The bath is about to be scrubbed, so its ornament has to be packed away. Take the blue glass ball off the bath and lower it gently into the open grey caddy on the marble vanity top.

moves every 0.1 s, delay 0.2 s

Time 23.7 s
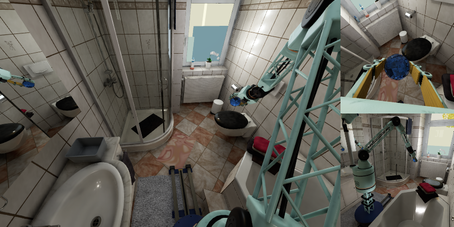C541 R649649472506573568580537453089e610492353

B479502584
B479504585
B479505586
B479506586
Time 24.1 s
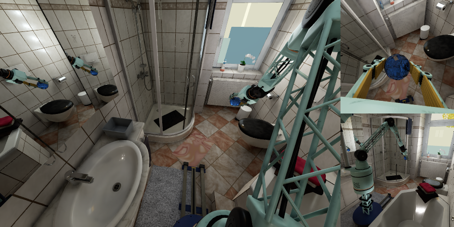C541 R649649472506573568580537453089e610492354

B480508586
B481509585
B481510584
B483511583
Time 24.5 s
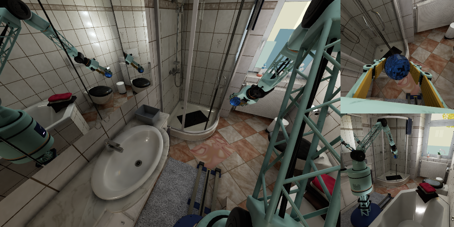C541 R649649472506573568580537453089e614492352

B484512580
B486512578
B487512575
B489511572
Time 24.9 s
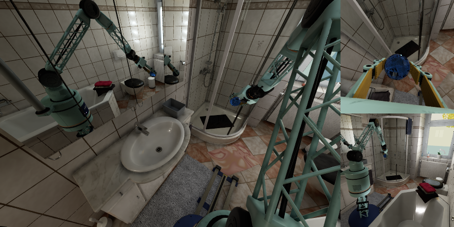C541 R649649472507573568580537453089e614492352

B491511567
B492510563
B493510558
B494509554
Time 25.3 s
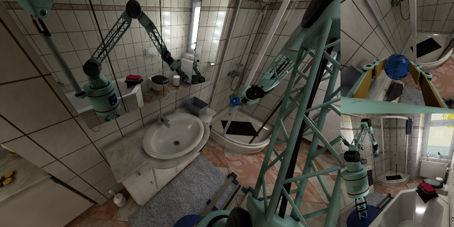C541 R649649471507573568580537453089e613492352

B495508548
B497507543
B497506537
B497505531
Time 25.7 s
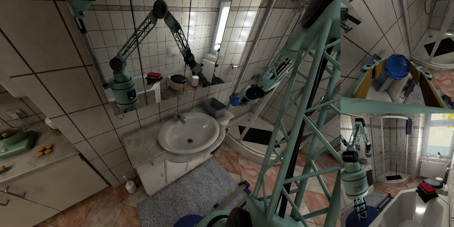C541 R649649472507573568580537453089e612492353

B499505524
B499503518
B499502512
B500501506
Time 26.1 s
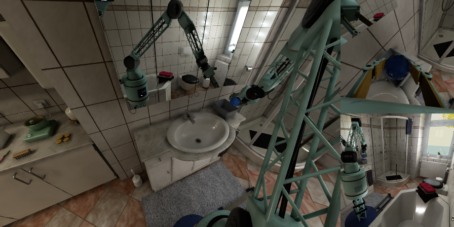C541 R649649471506573568580537453088e610492353

hold
hold
hold
hold
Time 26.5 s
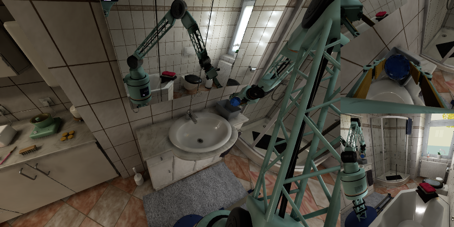C541 R649649472506573568580537453088e610492354

R501502508500501499500
R501507517499502497500
R500515526498503496500
R498518529499503496500
